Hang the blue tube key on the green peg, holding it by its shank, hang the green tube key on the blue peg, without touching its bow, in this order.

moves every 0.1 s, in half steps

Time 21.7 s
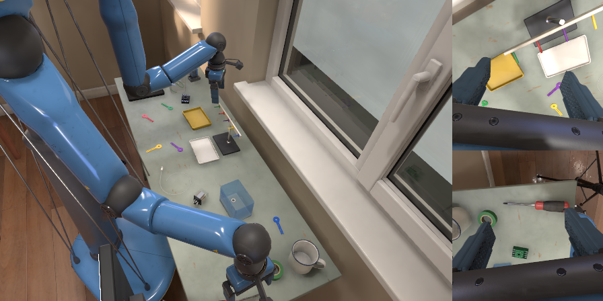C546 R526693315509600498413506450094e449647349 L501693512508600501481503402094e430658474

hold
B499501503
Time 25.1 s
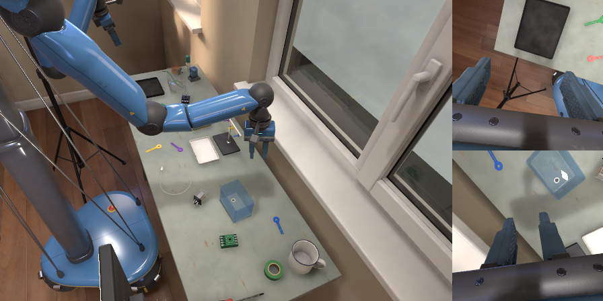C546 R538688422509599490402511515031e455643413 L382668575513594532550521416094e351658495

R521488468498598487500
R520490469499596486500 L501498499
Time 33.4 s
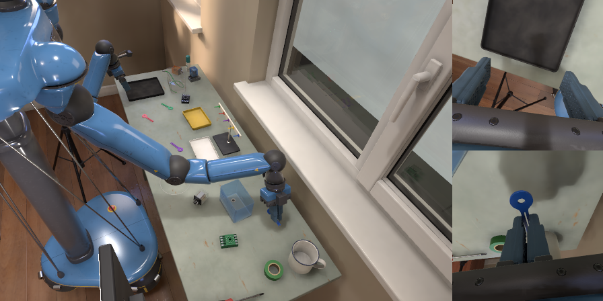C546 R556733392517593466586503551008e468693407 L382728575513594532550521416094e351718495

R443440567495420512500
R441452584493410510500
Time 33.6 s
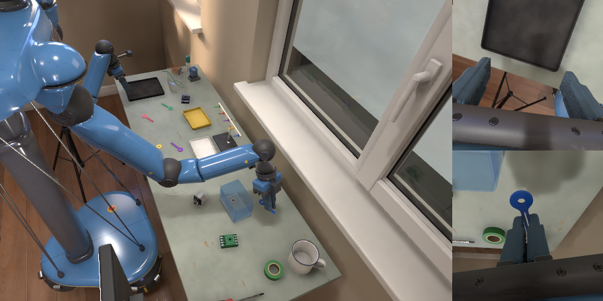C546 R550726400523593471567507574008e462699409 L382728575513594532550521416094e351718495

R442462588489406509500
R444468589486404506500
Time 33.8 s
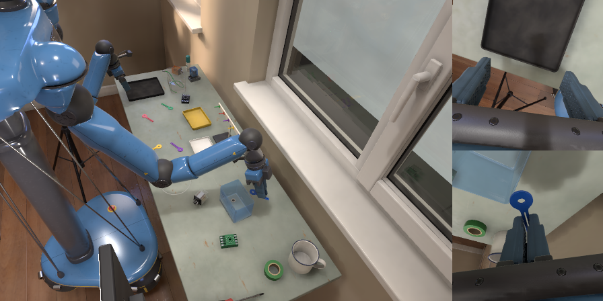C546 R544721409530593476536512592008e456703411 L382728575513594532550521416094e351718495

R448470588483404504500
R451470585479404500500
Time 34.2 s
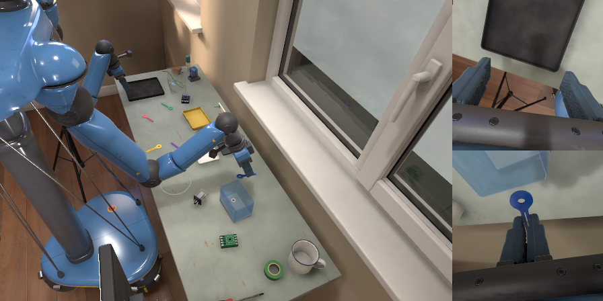C546 R532714428543590489466527590008e445708415 L382728575513594532550521416094e351718495

R455474580471408490500
R453478579468408487500
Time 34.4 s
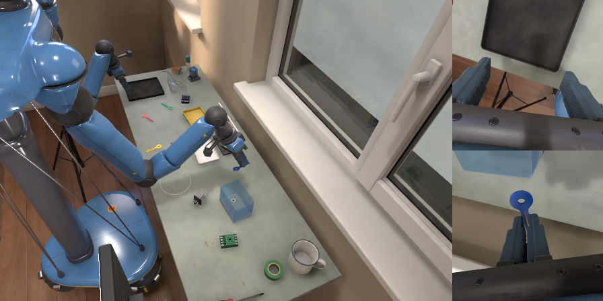C546 R527711437549587496438538569008e440710416 L382728575513594532550521416094e351718495

R452482578465410485500
R453488579464414481500
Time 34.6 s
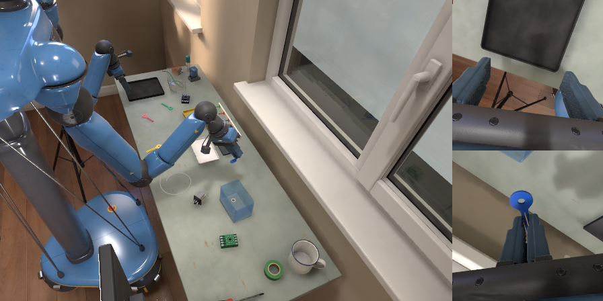C546 R522709446555584502422550538008e435712417 L382728575513594532550521416094e351718495

R453496579460416475500
R452502580458416472500
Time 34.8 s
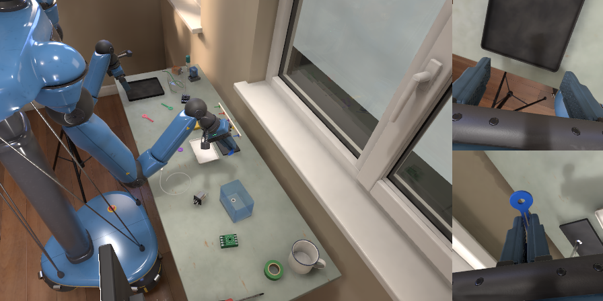C546 R516709454560579509420560504008e429714417 L382728575513594532550521416094e351718495

R449508580456418471500
R450512579455422470500
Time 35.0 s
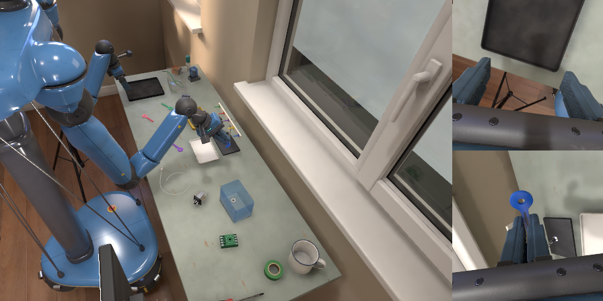C546 R511710464565574515432566469008e423715416 L382728575513594532550521416094e351718495

R449516583451424464500
R448518585450426460500
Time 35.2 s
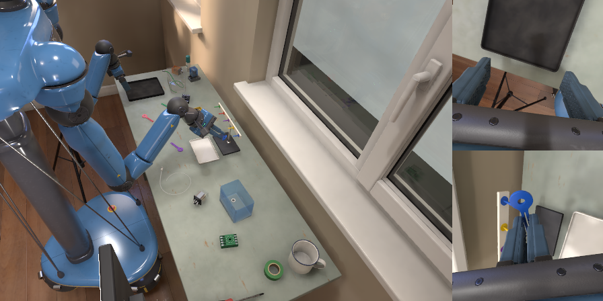C546 R505711473569569522455565439008e417716414 L382728575513594532550521416094e351718495

R445518588448430459500
R441518592447432457500
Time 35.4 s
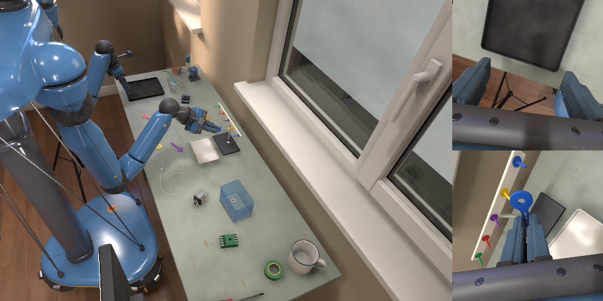C546 R499713483573562528484555418008e413717412 L382728575513594532550521416094e351718495

R440520597448438456500
R443520599451444456500
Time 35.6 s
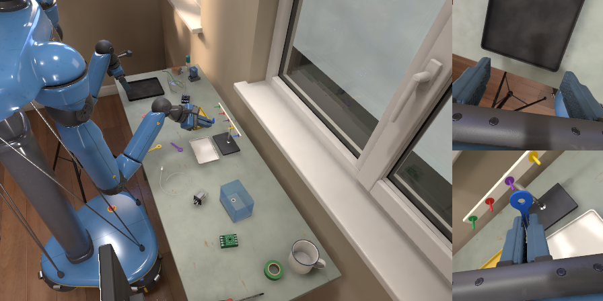C546 R492715493576556534513537408008e411717411 L382728575513594532550521416094e351718495

R461522597455452460500
R485522591463462466500
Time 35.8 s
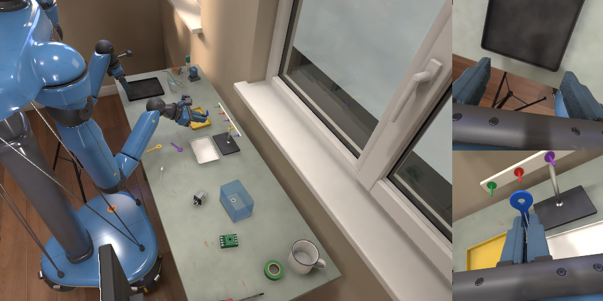C546 R487718504578550539535516408008e411717413 L382728575513594532550521416094e351718495

R513516566476476479500
R532508537488488489500
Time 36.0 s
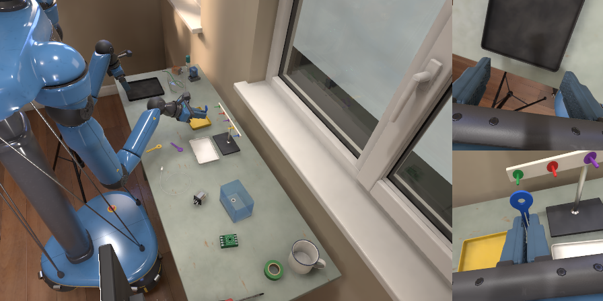C546 R488720513578547541545503411008e413716418 L382728575513594532550521416094e351718495

R526504513496496496500
R511500502
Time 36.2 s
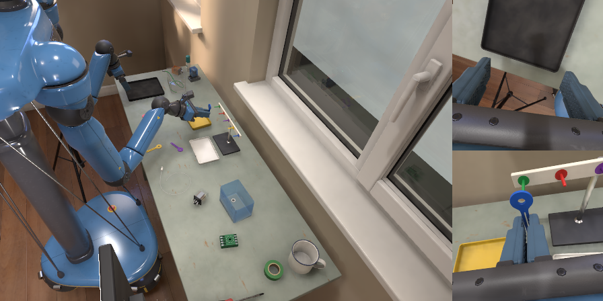C546 R491720514578546542547500412008e414716419 L382728575513594532550521416094e351718495

hold
hold
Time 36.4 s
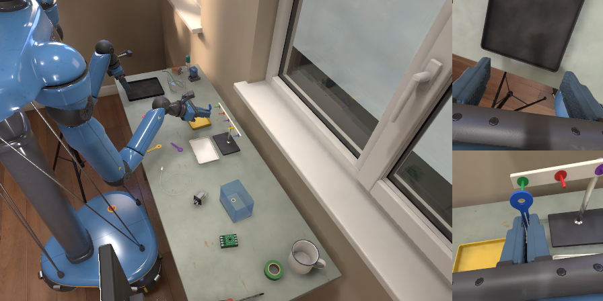C546 R491720514578546542547500412008e414716420 L382728575513594532550521416094e351718495

R504502501
R509504505
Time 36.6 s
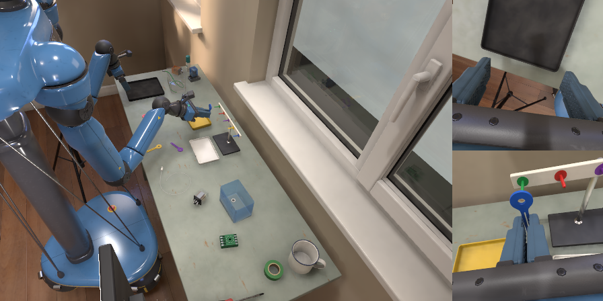C546 R491721515578546542547500412008e414716420 L382728575513594532550521416094e351718495

R513506506
R516506506
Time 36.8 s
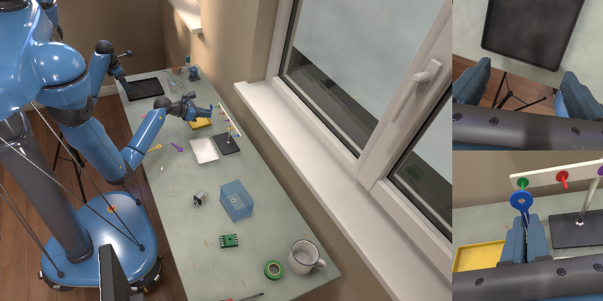C546 R493721515578546542547500412008e415715421 L382728575513594532550521416094e351718495

R517506508
R519504509
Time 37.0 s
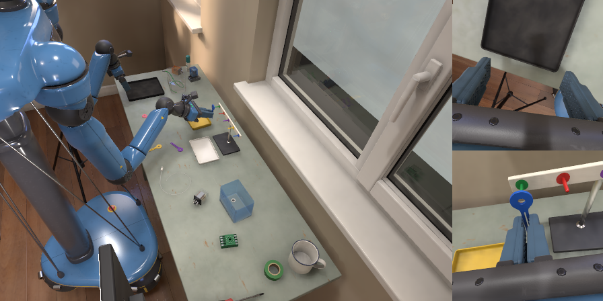C546 R495722516578546542547500412008e416715422 L382728575513594532550521416094e351718495

R519504509
R517502508
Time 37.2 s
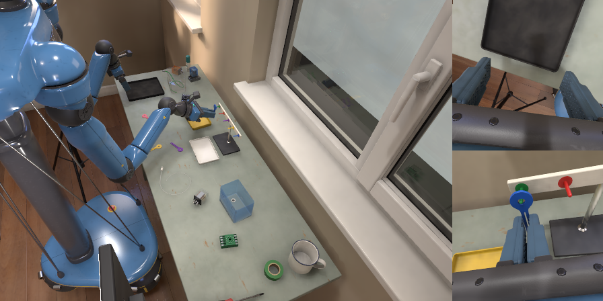C546 R497723517578546542547500412008e417715423 L382728575513594532550521416094e351718495

R513502506
R507502504
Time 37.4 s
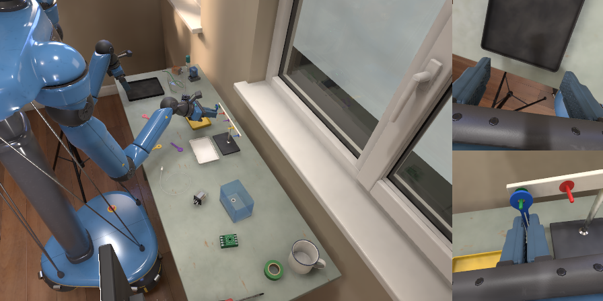C546 R499723518578546542547500412008e417714424 L382728575513594532550521416094e351718495

hold
R500500500
hold
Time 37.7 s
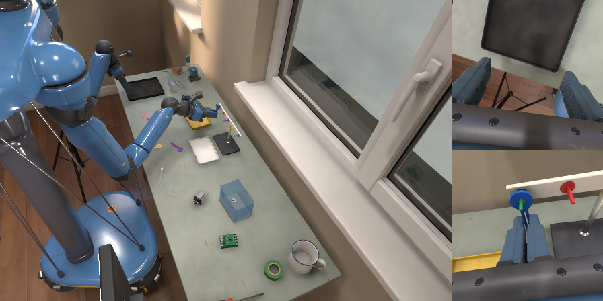C546 R499723518578546542547500412008e418714424 L382728575513594532550521416094e351718495

hold
R500500500500500500524
hold
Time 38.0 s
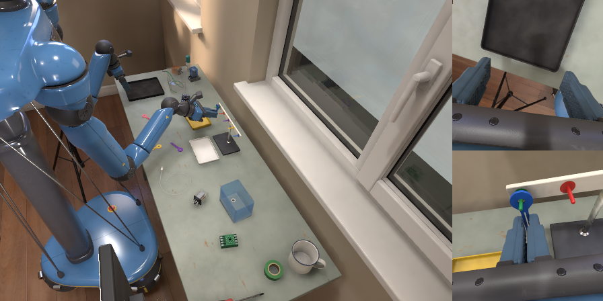C546 R499723518578546542547500412010e418714424 L382728575513594532550521416094e351718495

hold
hold
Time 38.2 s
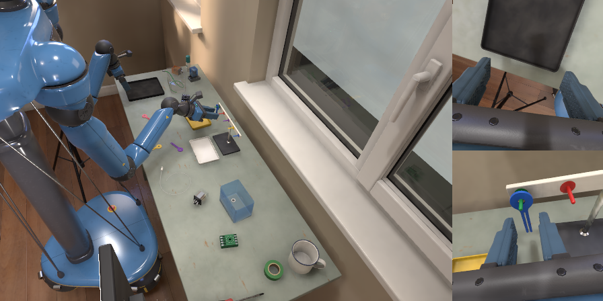C546 R499723518578546542547500412032e418714424 L382728575513594532550521416094e351718495

hold
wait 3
R480492490
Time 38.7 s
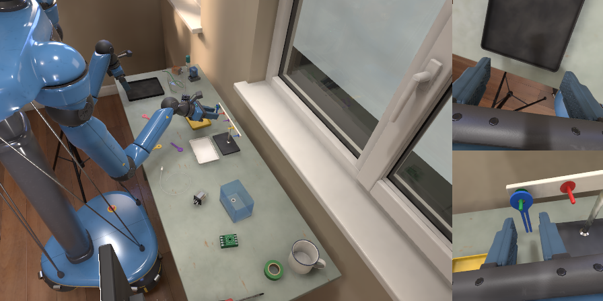C546 R499723518578546542547500412032e418714424 L382728575513594532550521416094e351718495

R455486484
R429486495505502512500
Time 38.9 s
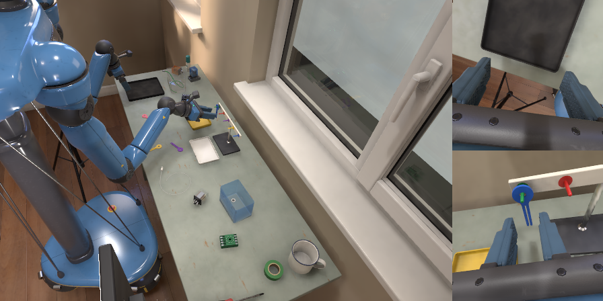C546 R494722516578546542547500412032e415715422 L382728575513594532550521416094e351718495

R413490516510504531500
R413502540514510547500
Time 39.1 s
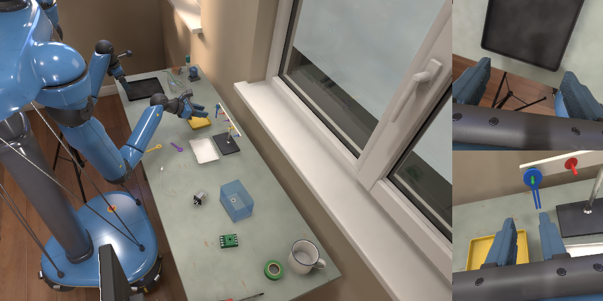C546 R485720518573553543545509411032e414715422 L382728575513594532550521416094e351718495

R422510559516514563500
R430514566515518570500
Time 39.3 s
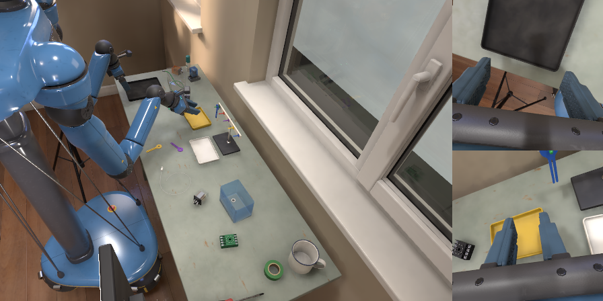C546 R476722524562566543537524410032e415713429 L382728575513594532550521416094e351718495

R437514564512522570500
R441512560506524570500
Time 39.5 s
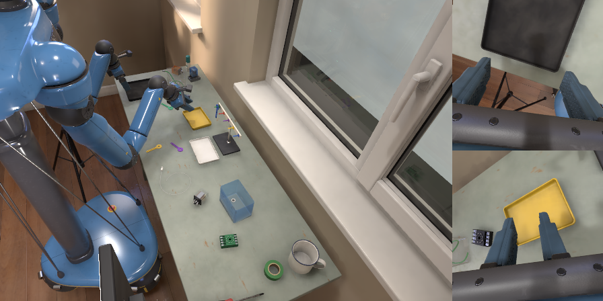C546 R469723531547578542521536409032e418710437 L382728575513594532550521416094e351718495

R441510557502526569500
R441508557498528568500
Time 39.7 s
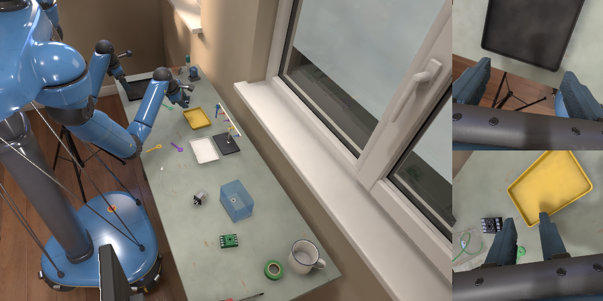C546 R462725538529588539501540408032e421706446 L382728575513594532550521416094e351718495

R441510557495530568500
R441514557489532566500
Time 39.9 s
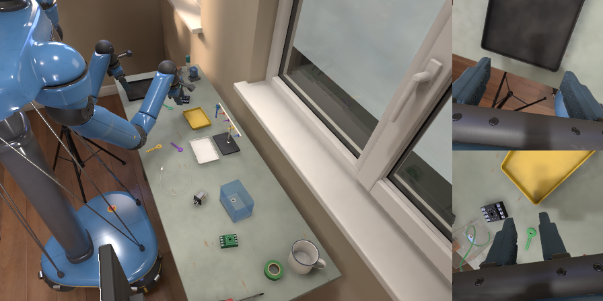C546 R455726544510593535481536409032e425700453 L382728575513594532550521416094e351718495

R438520557483532563500
R439530553482530559500
